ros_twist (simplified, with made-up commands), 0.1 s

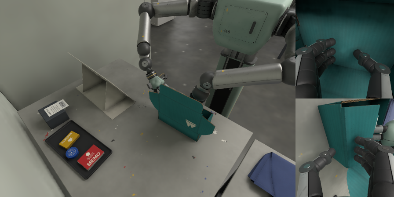R 536 -154 885, 10 71 -70, -3 71 71, 40, tips 0 -29 145, 23 29 146, 0 28 146, -23 28 147. L 540 -19 826, 6 -22 -97, -4 97 -22, 38, tips 0 28 144, 23 -28 146, 0 -28 146, -23 -28 146. Base. Camera 1096 234 1583, -52 -48 -71, -66 75 -3

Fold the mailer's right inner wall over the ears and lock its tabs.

right_twist: {linear: {x: 0.000, y: 0.017, z: -0.014}, angular: {x: -0.03, y: -0.07, z: -0.05}}
right_gripper: {position: 0.039}
right_thumb: {thumb_x: 0.000, thumb_y: 0.000, thumb_z: 0.000}
right_index: {index_x: 0.000, index_y: 0.000, index_z: 0.000}
right_middle: {middle_x: 0.000, middle_y: 0.000, middle_z: 0.000}
right_ring: {ring_x: 0.000, ring_y: 0.000, ring_z: 0.000}
left_twist: {linear: {x: 0.000, y: 0.000, z: 0.000}, angular: {x: 0.00, y: 0.00, z: 0.00}}
left_gripper: {position: 0.052}
left_thumb: {thumb_x: 0.000, thumb_y: 0.000, thumb_z: 0.000}
left_index: {index_x: 0.000, index_y: 0.000, index_z: 0.000}
left_middle: {middle_x: 0.000, middle_y: 0.000, middle_z: 0.000}
left_ring: {ring_x: 0.000, ring_y: 0.000, ring_z: 0.000}
cmd_vel: {linear: {x: 0.000, y: 0.000}, angular: {z: 0.00}}
